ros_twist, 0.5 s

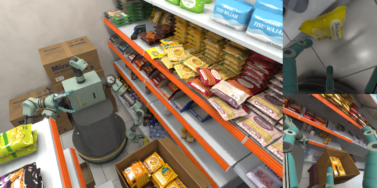R 282 -113 989, 26 96 -7, 97 -26 3, 142, tips 0 -82 147, 71 41 147, -71 41 147. L 251 324 122, -6 37 -93, 99 -7 -10, 128, tips 0 112 126, 45 -26 148, -45 -26 149. Camera 1256 -80 1764, -67 32 -67, 48 88 -7

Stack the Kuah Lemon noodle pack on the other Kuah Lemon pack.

right_twist: {linear: {x: 0.000, y: 0.000, z: 0.000}, angular: {x: 0.00, y: 0.00, z: 0.00}}
right_gripper: {position: 0.142}
right_thumb: {thumb_x: 0.000, thumb_y: 0.000, thumb_z: 0.000}
right_index: {index_x: 0.000, index_y: 0.000, index_z: 0.000}
right_middle: {middle_x: 0.000, middle_y: 0.000, middle_z: 0.000}
left_twist: {linear: {x: -0.053, y: 0.033, z: -0.088}, angular: {x: 0.06, y: -0.03, z: 0.19}}
left_gripper: {position: 0.120}
left_thumb: {thumb_x: 0.000, thumb_y: 0.000, thumb_z: 0.000}
left_index: {index_x: -0.009, index_y: 0.004, index_z: -0.003}
left_middle: {middle_x: 0.008, middle_y: 0.006, middle_z: -0.003}
